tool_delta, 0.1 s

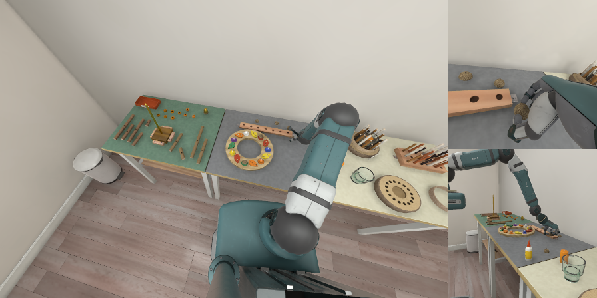R 471 841 614, -20 94 28, 81 0 59, 18, tips 17 20 107, 18 62 109, 6 44 66. Base. Camera 873, 0 85 53, 100 0 0

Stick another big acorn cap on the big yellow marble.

R523455493502500493485t500502499i501495498m500500500 B500500500
